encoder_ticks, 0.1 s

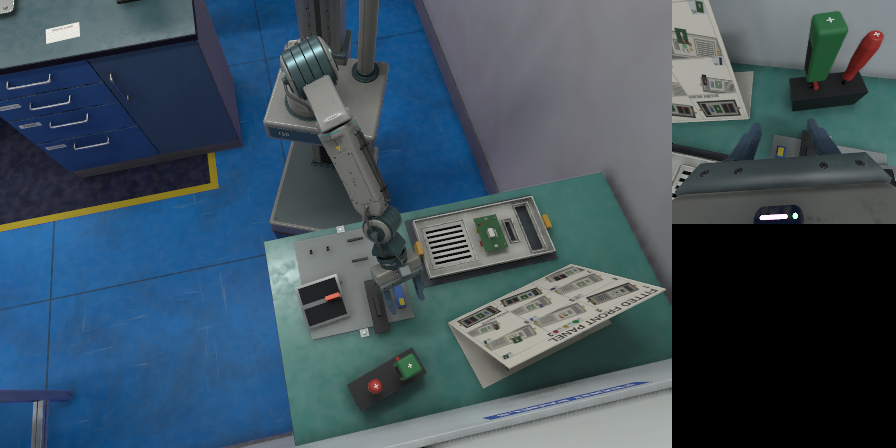R joints -17 40 20 95 -56 8 -137, 650 371 164, 54 40 -74, 60 -80 1, 66. Torso joints 543. Base. Camera 878 271 1176, -36 -10 -93, -19 98 -3
1858,2502,2278,3126,1411,2139,495,66,543,0,0,2048

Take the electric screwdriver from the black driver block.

2013,2577,2430,3056,1404,2176,357,66,543,0,0,2048
